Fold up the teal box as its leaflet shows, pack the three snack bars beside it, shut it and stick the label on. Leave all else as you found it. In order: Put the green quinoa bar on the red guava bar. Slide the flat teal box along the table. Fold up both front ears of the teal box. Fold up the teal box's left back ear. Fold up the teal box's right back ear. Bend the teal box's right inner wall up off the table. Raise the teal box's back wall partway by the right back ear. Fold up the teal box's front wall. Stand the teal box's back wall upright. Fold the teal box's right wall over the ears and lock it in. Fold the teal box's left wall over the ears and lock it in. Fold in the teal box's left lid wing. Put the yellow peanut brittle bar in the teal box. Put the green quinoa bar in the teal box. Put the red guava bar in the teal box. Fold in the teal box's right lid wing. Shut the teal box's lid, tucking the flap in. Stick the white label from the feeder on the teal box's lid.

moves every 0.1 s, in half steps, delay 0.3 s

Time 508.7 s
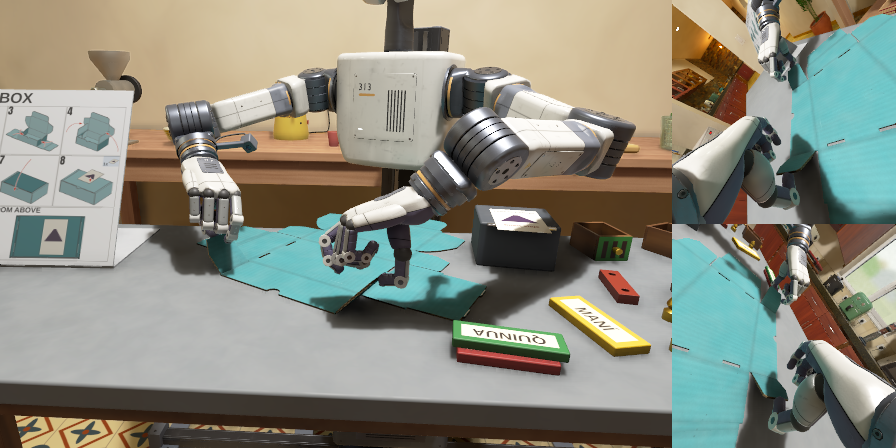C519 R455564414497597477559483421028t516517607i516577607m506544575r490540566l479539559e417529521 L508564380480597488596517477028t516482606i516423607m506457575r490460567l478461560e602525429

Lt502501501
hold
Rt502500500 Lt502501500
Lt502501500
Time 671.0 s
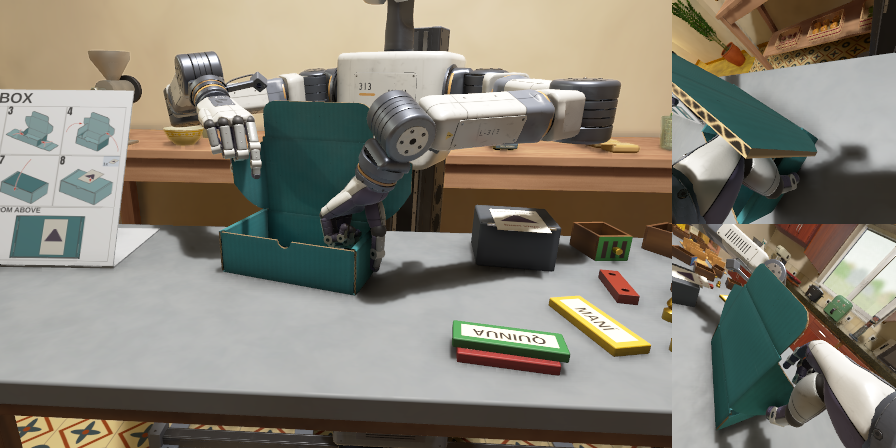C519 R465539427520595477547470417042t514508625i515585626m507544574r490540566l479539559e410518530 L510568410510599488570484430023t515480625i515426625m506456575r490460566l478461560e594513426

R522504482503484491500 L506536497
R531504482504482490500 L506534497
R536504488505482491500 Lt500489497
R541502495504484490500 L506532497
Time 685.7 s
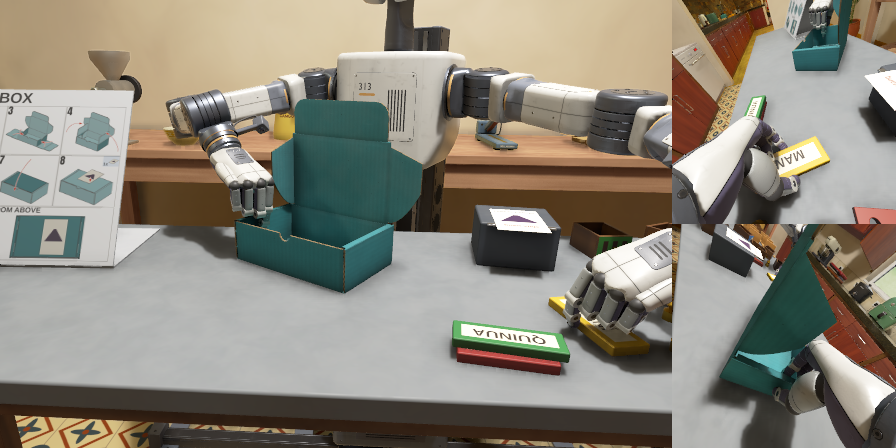C519 R467562432507599492569489429000t516535624i517554626m507545563r490543556l478541551e413524526 L579570370495593536599500515026t515483625i516428625m506457567r490460559l479461554e615517432

L500500500m500499498r499499499l500499499
hold
hold
L499500499m500499499r500498499l500499499
hold
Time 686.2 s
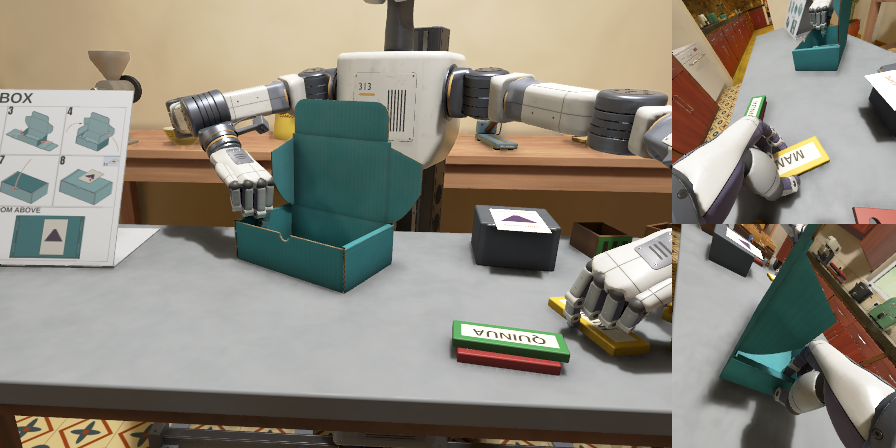C519 R467562432507599492569489429000t516535624i517554626m507545563r490543556l478541551e413524526 L579570370495593536599500515026t515483625i515428625m506456564r490459557l479460552e615517432

L497496500
L490472502
L479450505501498499500
L445448514501496496500
L414458523501494496500
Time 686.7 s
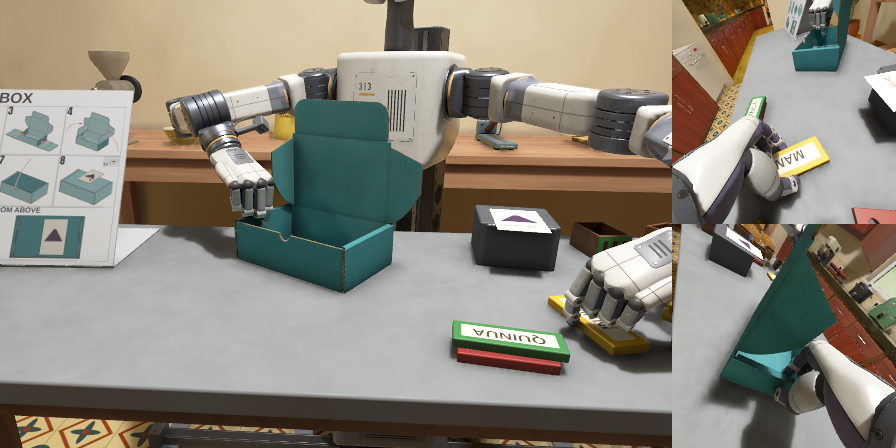C519 R467562432507599492569489429000t516535624i517554626m507545563r490543556l478541551e413524526 L579569370495593536599500515027t515483625i515428625m506455562r490457556l478458551e616517432

L395466529501492496500
L393468531503492494500e497482500
L392470529503492494500e484476493
L390470531503492494500
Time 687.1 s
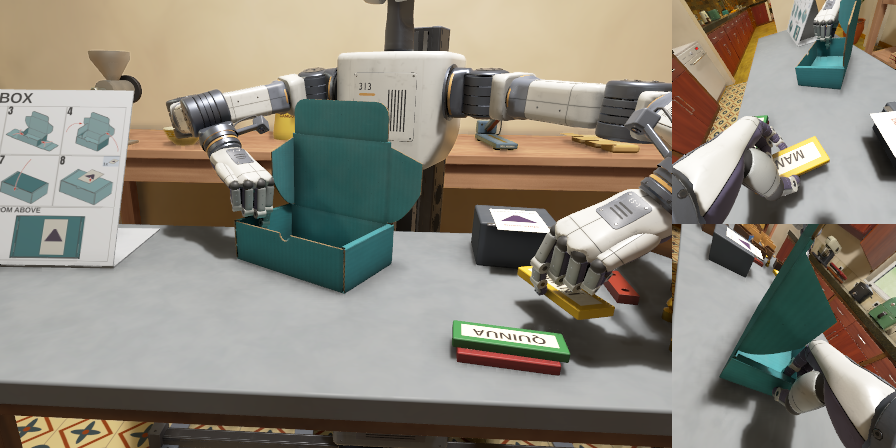C519 R467562432507599492569489429000t516535624i517554626m507545563r490543556l478541551e413524526 L566559373496593536598497518027t515483625i515428625m506455562r490457556l478458551e619513433

L390470531503492494500
L392472532501492496500
L393476537500492494500e460480487
L396480542501492493500e460480490
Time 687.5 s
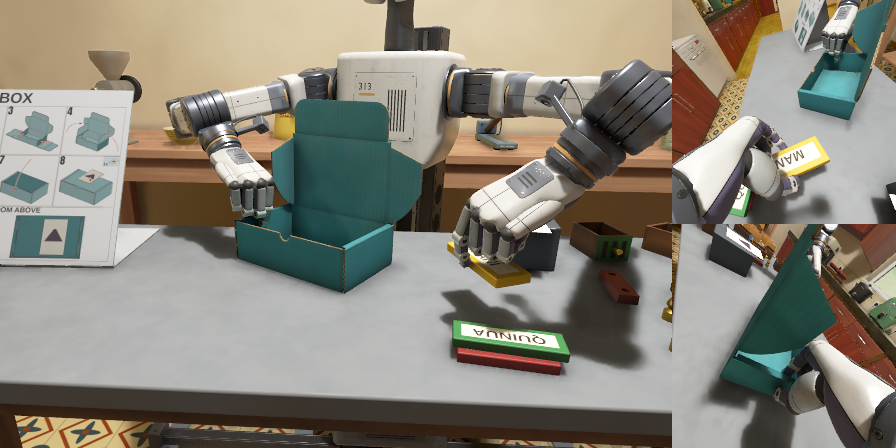C519 R467562432507599492569489429000t516535624i517554626m507545563r490543556l478541551e413524526 L544553380498593538597492523027t515483625i515428625m506455562r490457556l478458551e616509432

L399484548503490494500e460480490
L402490553503490494500e457482490
L404496560501492493500e457484493
L405500565501492493500e450486491
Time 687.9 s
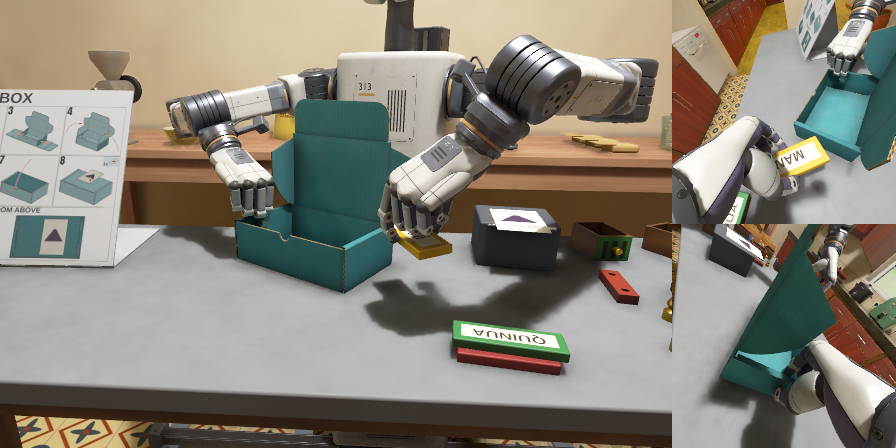C519 R467562432507599492569489429000t516535624i517554626m507545563r490543556l478541551e413524526 L522548388500592538595488529027t515483625i515428625m506455562r490457556l478458551e608506429

L411500567503492494500e453482494
L423506573501492496500e460486495
L450518579e484488499
L476538577501498499500e507500501
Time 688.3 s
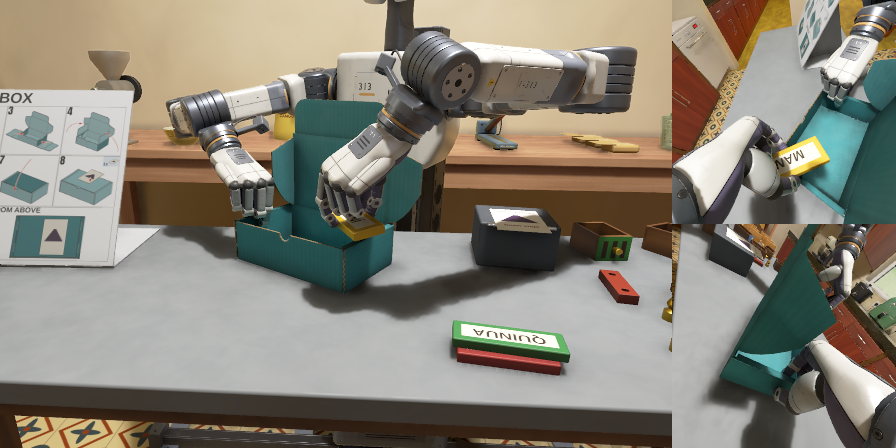C519 R467562432507599492569489429000t516535624i517554626m507545563r490543556l478541551e413524526 L503547401502592540592483534027t515483625i515428625m506455562r490457556l478458551e598502427

L496566551
L499588521
L500584503
L500564497
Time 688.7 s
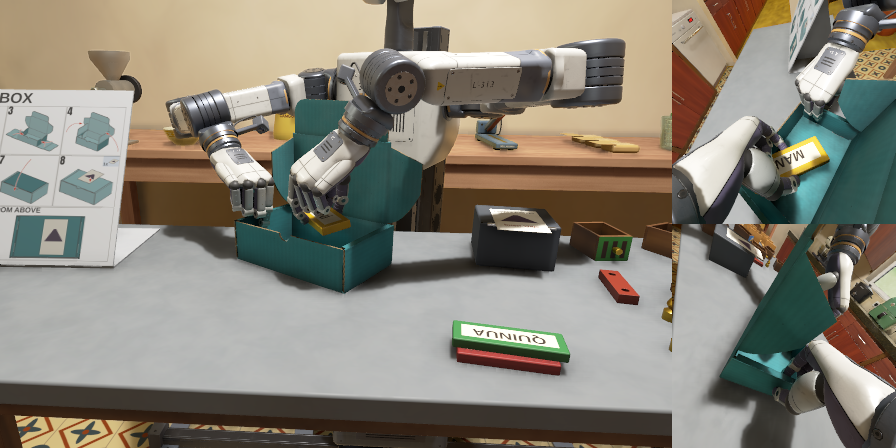C519 R467562432507599492569489429000t516535624i517554626m507545563r490543556l478541551e413524526 L494552417503592540591481537027t515483625i515428625m506455562r490457556l478458551e594500427

L501534499
hold
L499502499
hold
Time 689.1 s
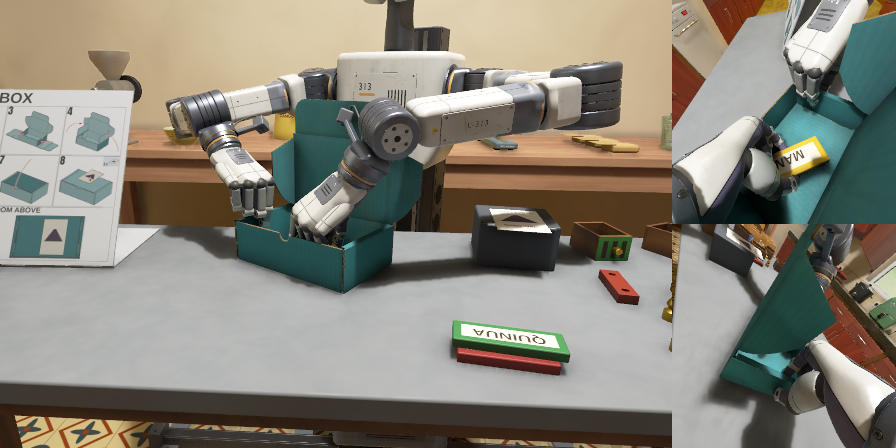C519 R467562432507599492569489429000t516535624i517554626m507545563r490543556l478541551e413524526 L494567418503591541591481537027t515483625i515428625m506455562r490457556l478458551e594507426

hold
Lt501492499i501507499
Lt499500500i500501500
Lt500502500i500498500
Lt500504500i500496500
Lt500510500i500488500m500501503r500501502l500501502
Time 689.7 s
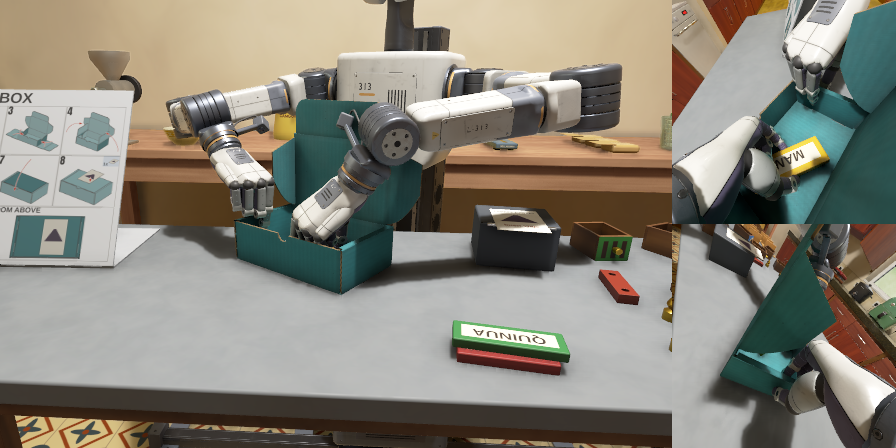C519 R467562432507599492569489429000t517535624i517554626m507545563r490543556l478541551e413524526 L494568418503591540591481537027t515483625i515428625m506455562r490457556l478458551e594508426

Lt500509500i500488500m500501506r500503503l501502505
Lt500505500i500492500m500500507r500502506l500501503
Lt501500500m500500506r500501504l501501505
L500494497t500499500m500500505l501501504
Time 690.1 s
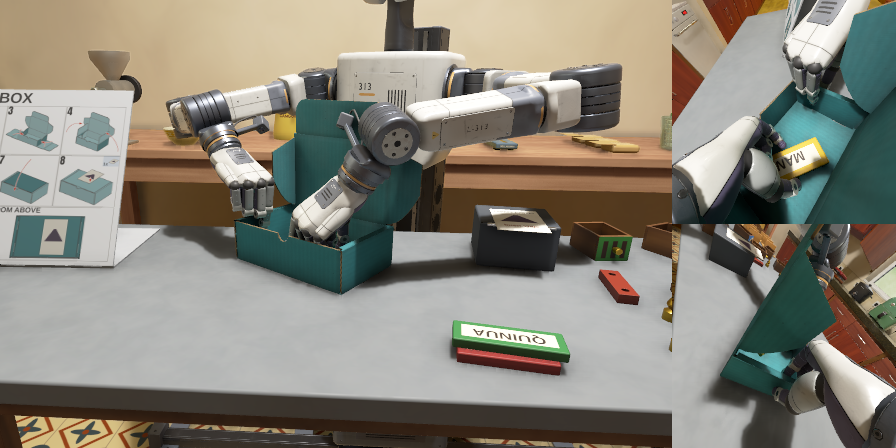C519 R467562432507599492569489429000t517535624i517554626m507545563r490543556l478541551e413524526 L494568418503591540591481537038t515490625i515420626m506456564r490458557l478459552e594508426

L500478497t500499500i499498500m500501504r500500502
L501450496i500499500r500500502l500501502e504472501
L503422494m500500502r500500502e506460503
L501416479i500501500r500500502l500500501e500462503
